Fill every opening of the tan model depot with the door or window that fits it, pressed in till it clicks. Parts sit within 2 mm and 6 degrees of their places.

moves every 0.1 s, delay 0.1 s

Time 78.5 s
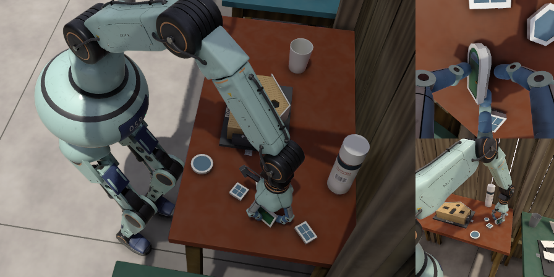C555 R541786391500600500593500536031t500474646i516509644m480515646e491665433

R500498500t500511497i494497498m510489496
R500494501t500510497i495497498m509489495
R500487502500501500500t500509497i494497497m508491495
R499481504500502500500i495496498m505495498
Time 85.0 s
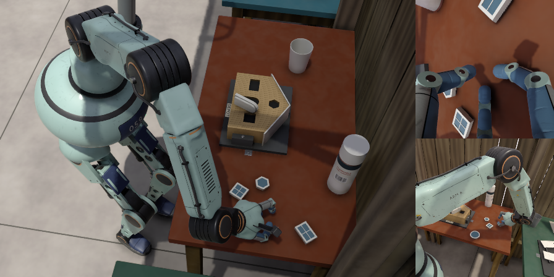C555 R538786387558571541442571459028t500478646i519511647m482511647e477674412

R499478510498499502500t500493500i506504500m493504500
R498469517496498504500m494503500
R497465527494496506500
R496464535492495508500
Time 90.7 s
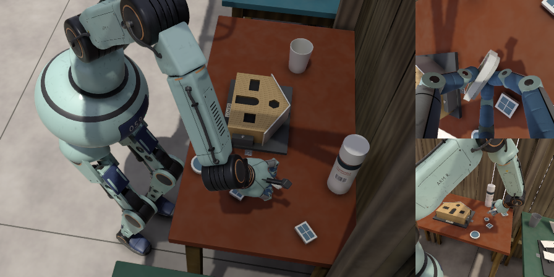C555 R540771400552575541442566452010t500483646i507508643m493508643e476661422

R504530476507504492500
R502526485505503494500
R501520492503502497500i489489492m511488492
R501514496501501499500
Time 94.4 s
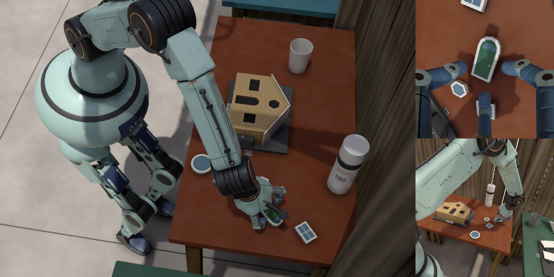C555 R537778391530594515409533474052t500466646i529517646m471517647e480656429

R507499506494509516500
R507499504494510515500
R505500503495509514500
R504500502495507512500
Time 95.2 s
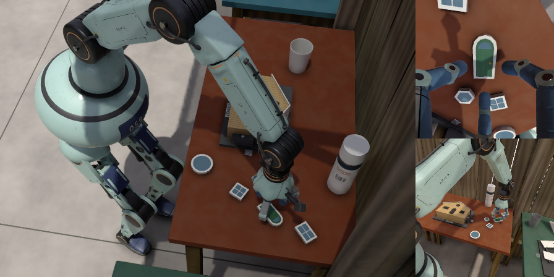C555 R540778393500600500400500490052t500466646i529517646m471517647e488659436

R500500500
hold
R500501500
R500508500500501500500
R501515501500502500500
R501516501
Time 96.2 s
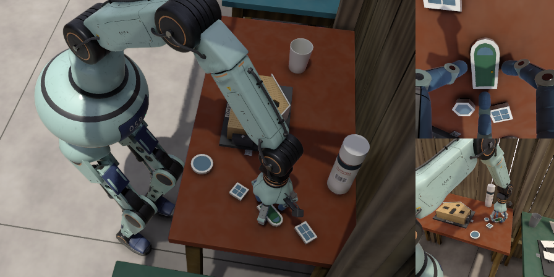C555 R540786394500600500400500493052t500466646i529517646m471517647e491663434

Rt500511500
R500501500t500502499i496498499m504498498
Rt500506496i489494494m511494494
Rt500513494i482490490m519489490
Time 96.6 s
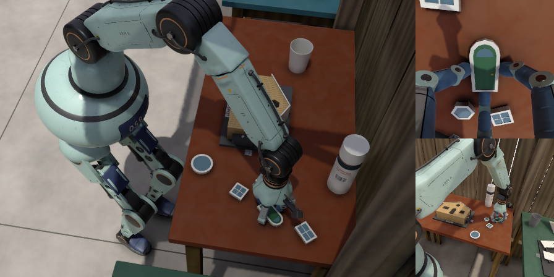C555 R540787394500600500400500493041t500472647i524514647m476514647e491664434

Rt500514494i482489490
R500499500i483490492
R500494500m518491492
R499487501
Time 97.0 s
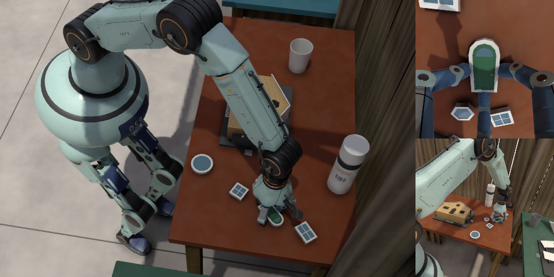C555 R540787394500600500400500493038t500472645i523513645m477512646e491663434

R498478507
R497470515501499500500
R496467527500496500500
R494469538500493500500
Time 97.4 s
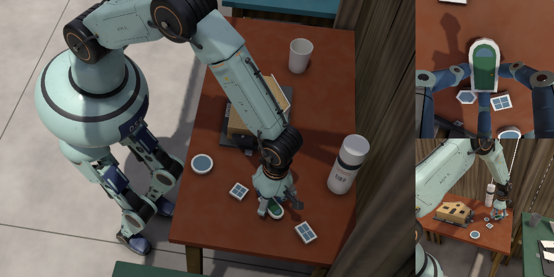C555 R540776398501600500400501492038t500472645i523513645m477512646e487654441

R492475545500490500500
R492482549501487500500
R492487551501485501500
R491490551501483501500
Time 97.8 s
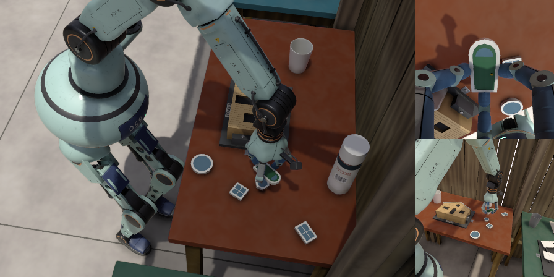C555 R536766419501600500403501475038t500472645i523513645m477512646e480642453

R491493551501483500500
R491495551500483500500i484489492m517491492
R492496552500483501500
R492498553501483501500
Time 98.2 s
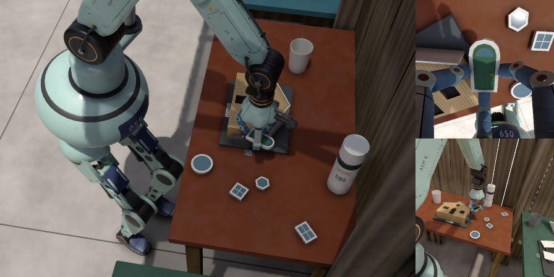C555 R532763441501600500413500451038t500472645i523513645m477512646e475636463

R492500552501483500500
R491501551501484500500
R492502546501486500500
R494503538501489500500
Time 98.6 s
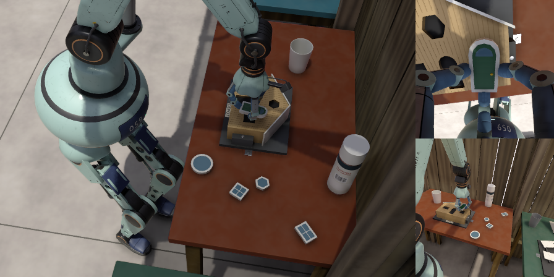C555 R528763464500600500428500431038t500472645i523513645m477512646e472633471

R496503527501493501500
R498502516501496500500
R499501507501498500500
R499500502
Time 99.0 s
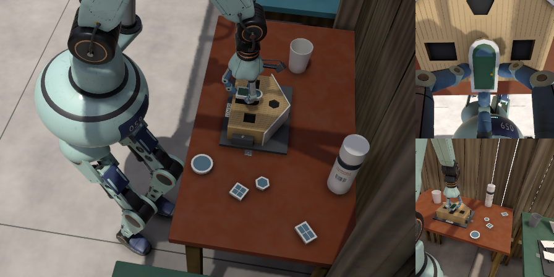C555 R527764475500600500435500424038t500472645i523513645m477512646e472633473

hold
hold
R500504500
R499509500
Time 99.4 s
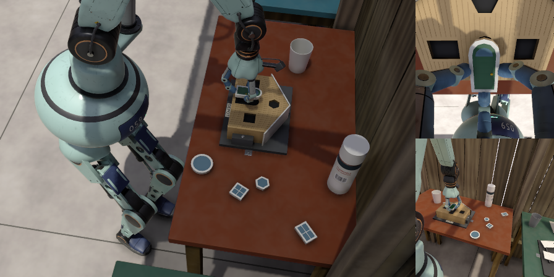C555 R527764475500600501435501424038t500472645i523513645m477512646e472633473

R498511499
R499509499
R500507500
R500506500
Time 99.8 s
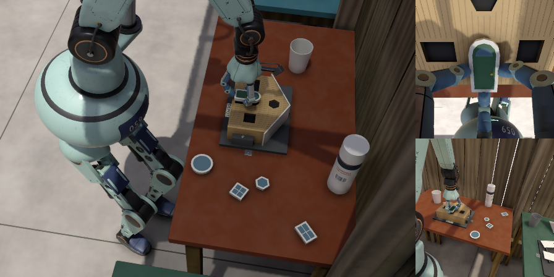C555 R526768475500600501435501424038t500472645i523513645m477512646e475635473

R500505500
R500504500i484488492
R500503500
R500502500
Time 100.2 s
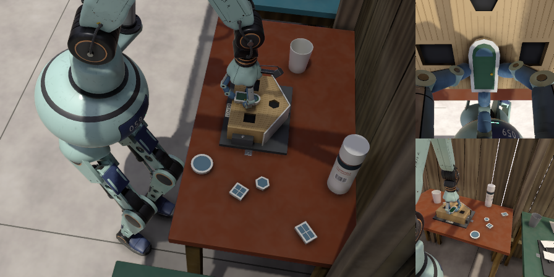C555 R526770475500600501435501424038t500472645i523513645m477512645e477635473

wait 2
R500501500t500507498i492494497m508496497
Rt500501500i499500500m500500501
Rt500498500i502501500m498501500
Rt500497500i502501500m497501500
Rm498501500
hold
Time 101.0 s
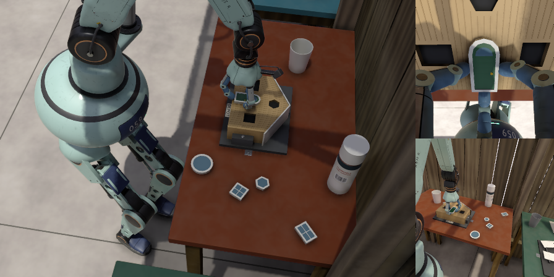C555 R526771475500600501435501424042t500470646i525514645m475513645e477635473

R500498500i501501500m499501500
R500492500t500499500
R502489500t500510501i502502501m509496501
R505490499
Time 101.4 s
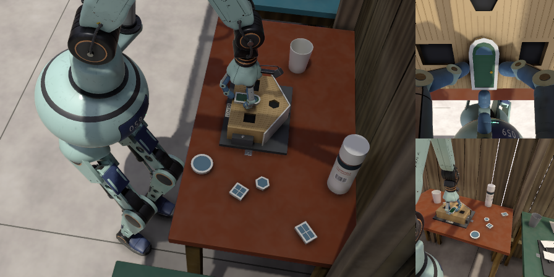C555 R526768475500600501435501424044t500469646i526514646m475514646e475634473

R507494499t500510501m509495501
R509499499t500504500i498499500m501499499
R508502499t500506497i488493497m508495496
R504504499t500505500i496498500m504498500
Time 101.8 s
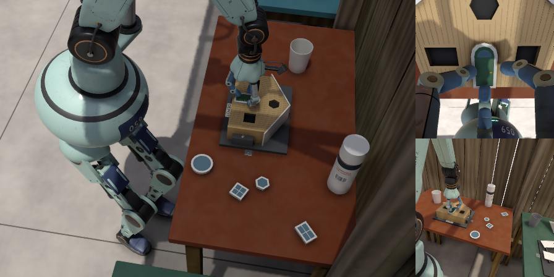C555 R529767474500600501435501424031t500480647i526515646m483510646e476635473

R501507500i491495501m503499501
R501508500i492496502m501500502
R500509500t500502499i497498499m503498499
R500514500t500509496i490494495m512493494
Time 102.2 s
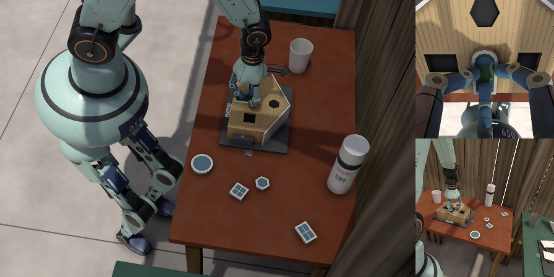C555 R530768474500600501435501424018t500485646i517510647m487508646e477636473

R500517501t500515493i485491490m519489489
R499517500t500516493i484490491m517490489
R497513497t500509497i492495495m508495494
R495507495t500494502i504502501m495502501
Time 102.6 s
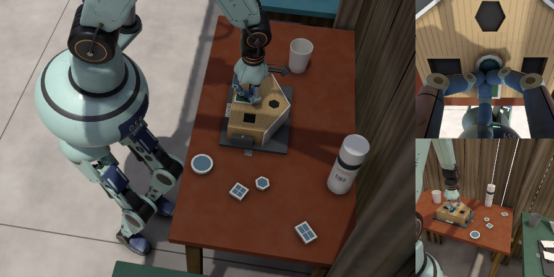C555 R532769476502600501435502424000t500492641i508504641m497503641e478636473

R495502495t500480505i516510505m480511505
R496497497t500476505i520512506m475514506
R495494500t500476504m479512504
R491495502t500483502i511506502m486508502
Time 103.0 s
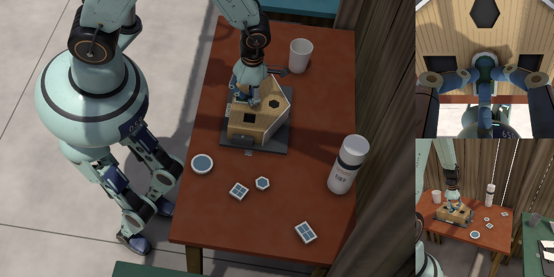C555 R530768474500600501435501424036t500473646i523513646m479512646e476635473

R490499502t500496500i504502500m495503500
R493504501t500502500i501501500
R497507500
R500507500
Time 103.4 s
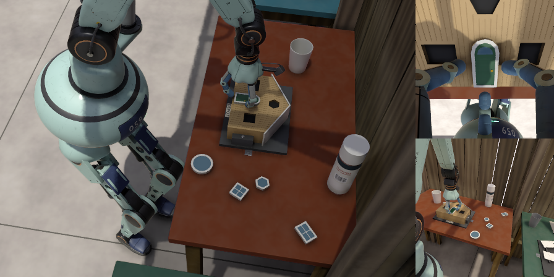C555 R526769475500600501435501424052t500465647i529517647m471517646e476635473

R500505500t500511500i490494500m510494500
R500503500t500503499i496498499m503498499
Rt500508497i489494496m510494496
Rt500513495i483490492m517490492
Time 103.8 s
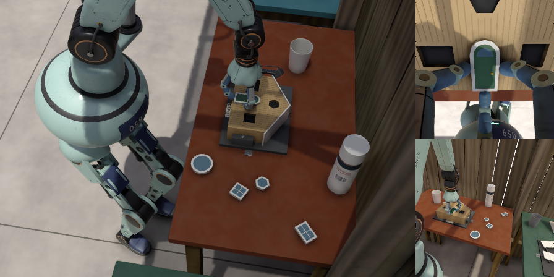C555 R526770475500600501435501424043t500471646i525515647m475515646e477635473

R500500500t500516494i480488491m520488491
R500498500
R501497500
R501498500m518490492
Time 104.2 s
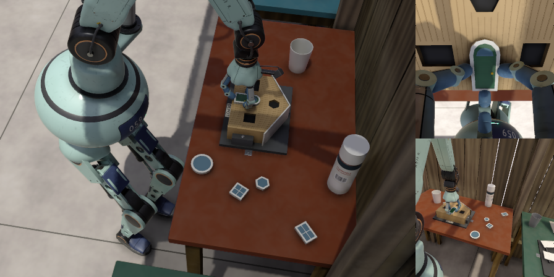C555 R526770475500600501435500424038t500473645i523514646m477513645e477635473

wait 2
Rt500507497i491494496m510495496
R501499500t500499500i500499500m500499500
Rt500498500i502501500m498501500
R500498500t500496500i503502500m497502500
R500494500t500495500i505503500m496503500
R499491498t500495501i505503500m496503500
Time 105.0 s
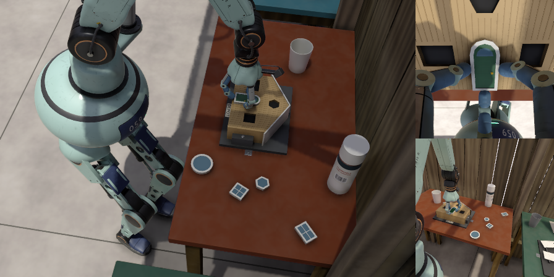C555 R527769475500600501435501424044t500470646i525515646m474515646e476635473

R499490486500499500500i504502500
R498492472
R498495461500497500500t500499500
R498498454500494500500t500499500
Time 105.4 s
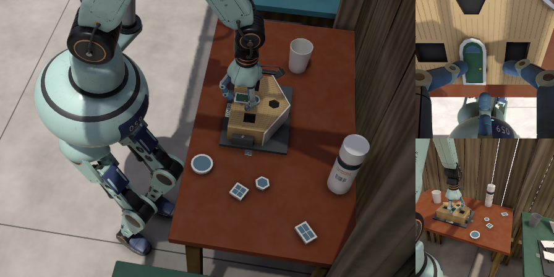C555 R526766466500600501436501423053t500466646i530518646m470518646e472633469

R497500450500491500500
R497502450499488500500
R497503450499487500500
R497505450499486500500
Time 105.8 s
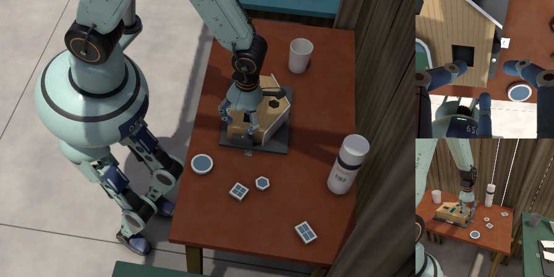C555 R525766445501600501449501414054t500465646i530518646m470518646e473635462

R497507451499486500500
R497510451499486500500
R497513453499486500500
R498516455499486500500
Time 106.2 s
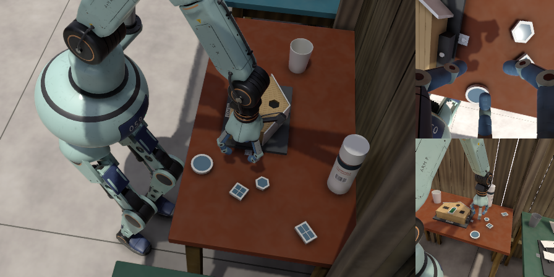C555 R524769423501600501468501405054t500465646i530518646m470518646e476641451

R498520463499487500500
R498521472499489500500
R499517483499493500500
R500512492499496500500
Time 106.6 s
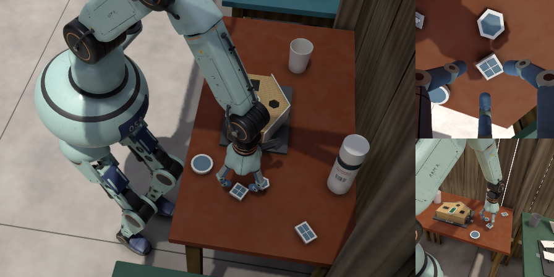C555 R523778408500600501485501401054t500465646i530518646m470518646e481648443

R500507498
hold
hold
hold
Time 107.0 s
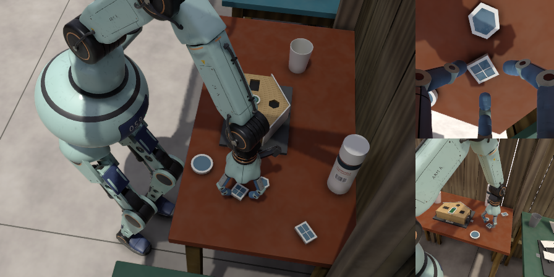C555 R523780407500600500487500401054t500465646i530518646m470518646e481649442

R500503500
R500507500
R500510500
R500512500
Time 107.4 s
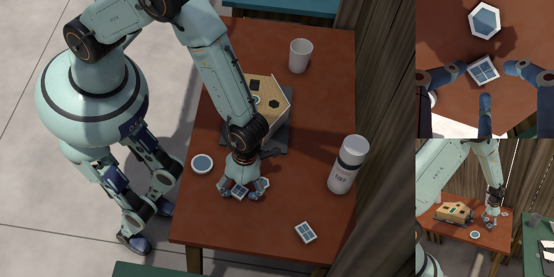C555 R523783407500600500487500401054t500465646i530518646m470518646e483650441

R500511500
R500508500t500506500i496497500m504497500
R501504500t500512500i491494500m509494500
R500502500t500512500i490494500m509494500
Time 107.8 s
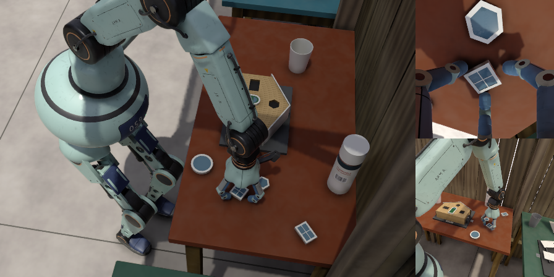C555 R523787407500600500487500401046t500470647i527516646m473516646e484652440

R500501500t500509500i490494500
R500501500t500501499i493496500m501499499
Rt500508497i495497497m509493496
Rt500514494i488493493m517489492
Rt500519492i483490490m522486489
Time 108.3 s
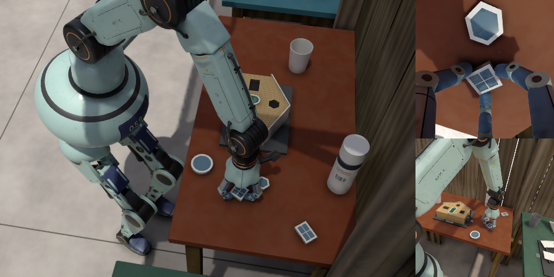C555 R523787407500600500487500401037t500473647i520512646m475516647e484652440

Ri484491491
R500500500t500514494i489494494m517487492
R500495500t500512496i491495496m514488494
R500489501
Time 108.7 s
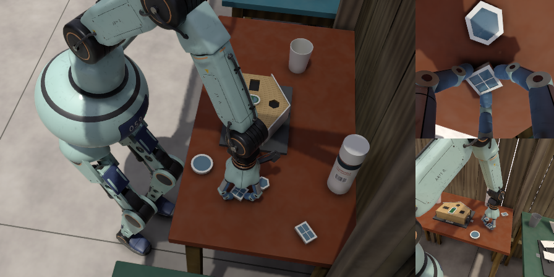C555 R523787407500600500487500401036t500474646i519511645m476516646e484652440

R500479504
R501470508501499500500
R503465519501496500500
R505465530500493500500
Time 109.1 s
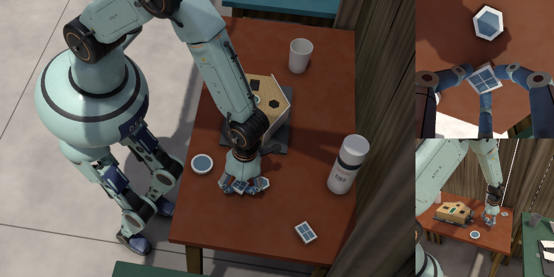C555 R523776410501600501489501401036t500474647i519511645m476516646e479644446

R507471539500490500500t500514495i489495495m515486493
R508479543500489500500t500515494i487493494m517485492
R508485546500488501500t500517493i485492493m519484490
R508490547501487501500t500518492m520483489
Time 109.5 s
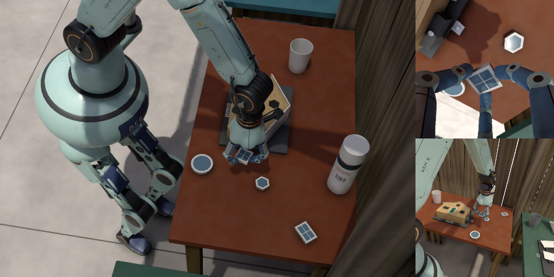C555 R526764427501600500504500400036t500474647i519511645m475515646e474637458

R509495549501487500500
R508499548501487500500
R507501543501487500500
R506503535501489500500
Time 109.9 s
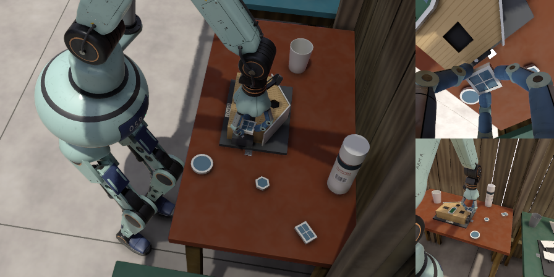C555 R530763448500600500524500403035t500474646i518511645m475515646e474635465

R505503524501493500500
R503502515501496500500t500515494i489493495m517485492
R501501507t500512495i492495496m513486493
Ri492495497m514486493
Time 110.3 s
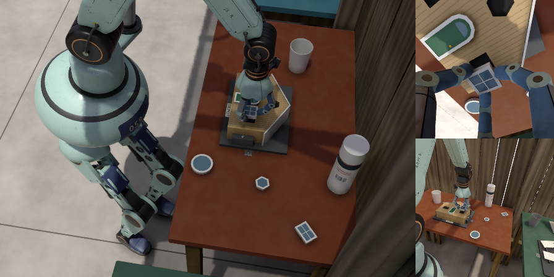C555 R532764458500600501534501406035t500474647i518511645m475515646e475635468

hold
Rt500513495
R500501500500499500500
R501504500500499501500
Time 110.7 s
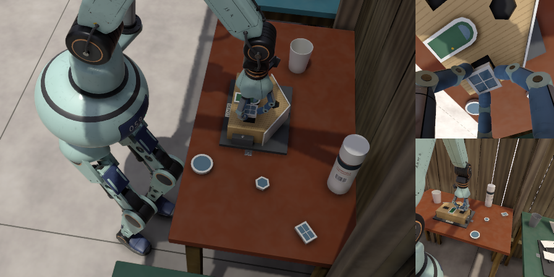C555 R531764458500600501534501406036t500473647i519511645m475515646e475635468

R501508500500499503500
R501510500500498503500
R501510500
R501507500
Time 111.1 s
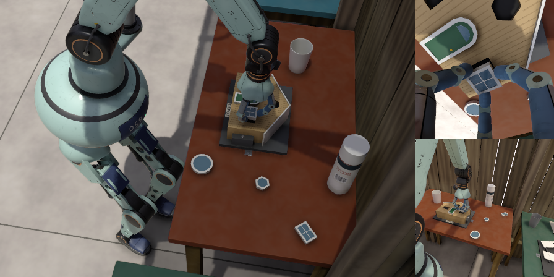C555 R532767458497600501536502407036t500473647i519511645m475515646e479638467

R500506500t499514495i493495497
R500505500
R500503500
R500502500
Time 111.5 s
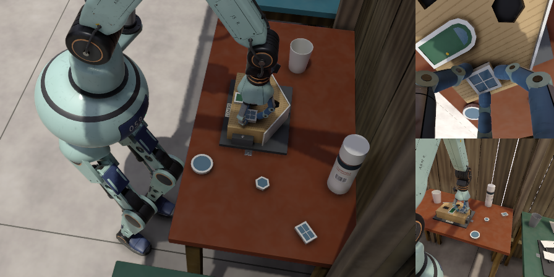C555 R532770458497600501536502407036t500474647i519511645m475515646e480638467

R500502500
hold
R500501500500500501500
hold
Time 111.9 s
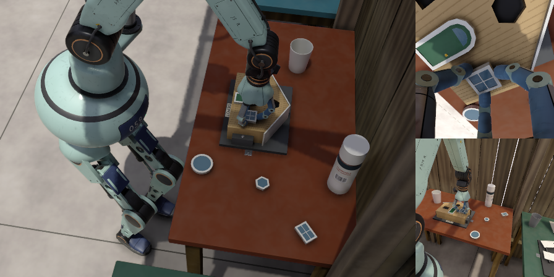C555 R532770458497600501536502407036t500473647i519511645m475515646e481639466

Ri494496497m515486492
Rt499511496i495497498m512490495
Rt500504499i498499500m504496499
Rt500499500i501500500m499500500
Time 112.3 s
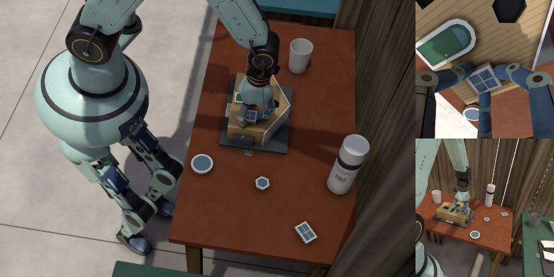C555 R532770458496600501536502407037t500473647i519511645m475515647e481639466

Rt500497500i503502500m497501500
Rt500495500i505503500m496502500
Rt500493500i510506501m494503500
Ri511506501m494503500
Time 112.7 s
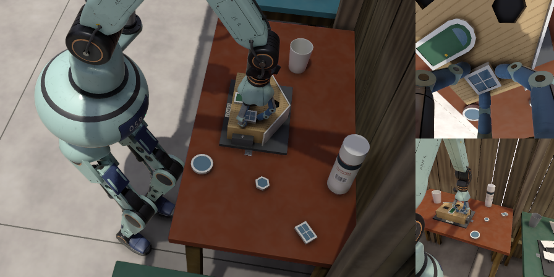C555 R532770458496600501536502407046t500468647i523513645m471517647e481639466

Ri511506501
R500500500t500500499i510505501m501499499
R500495500500500499500m503498500
R500490500500501498500t500507500i499499501m505497500
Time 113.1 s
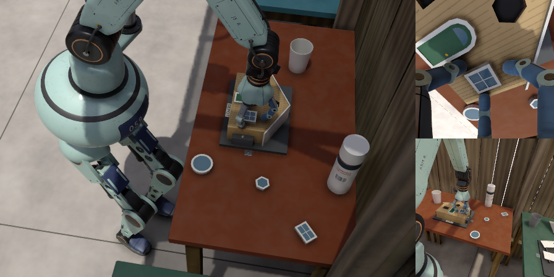C555 R532769458497600501536502407057t500465646i533519646m469518646e480638467

R499490500500502498500t500511500i491495500m510494500
R498493500500502497500t500511500m511494500
Rt500512500i490494500m511494500
R498500500t500510500i490494500m511494500
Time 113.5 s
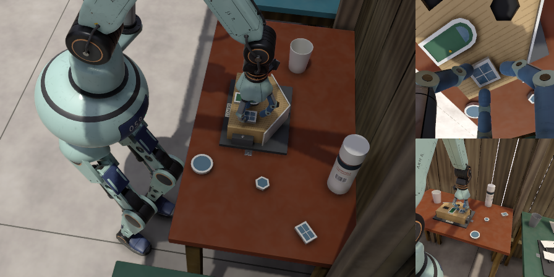C555 R531766458500600501534501406034t500478647i525514646m479512647e476636467

R499503500t500505500i490494500m505497500
R500505500t500504500i494497500m505497500
R500508500t500505498i495498498m506497497
R500509500t500501500i496498500m502499500
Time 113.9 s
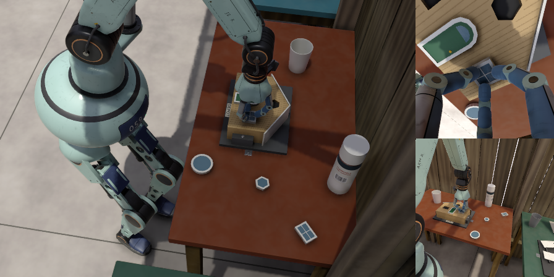C555 R531768458500600501534501406017t500485646i516509646m486508646e477637467

R500511500t500504498i494497497m506497497
R500513500t500508497i489493495m511494495
R500516500t500513494i482490490m517490490
R501515498t500512495m514491491
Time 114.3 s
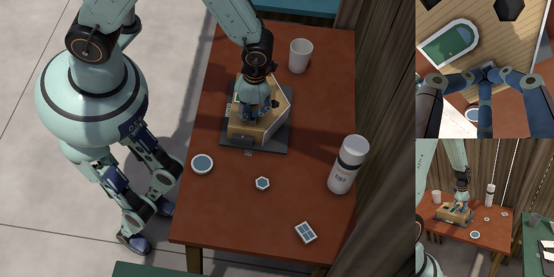C555 R531769460500600501534501406000t500490642i507504642m495503642e478637467

R502510495t500501499i497499497m503498497
R502505495t500486504i512508503m487508503
R501499496t500476505i522514505m477514505
R501494498t500475505i521513505m477514505
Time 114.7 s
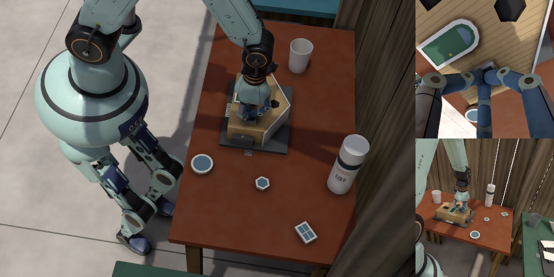C555 R531769458500600502534501406017t500482643i514508643m487507643e478637467

R501494500t500477504i518511504m480512504
R502496500t500491501i508505501m490506501
R502502499t500499500i503502500m497502500
R501506499t500504500m501500500
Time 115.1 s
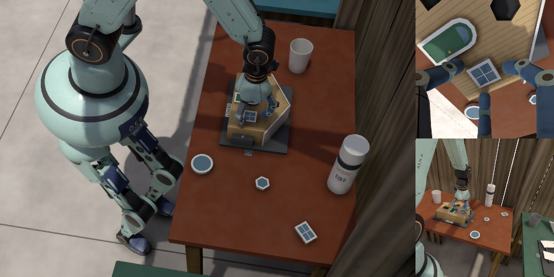C555 R532768458500600501534501406057t500462647i531518647m469518647e477637467

R500507500i499499500
R500506500t500506500i495497500m505497500
R500504500t500513500i490494500m511494500
R500502500t500513500i490494500m511494500
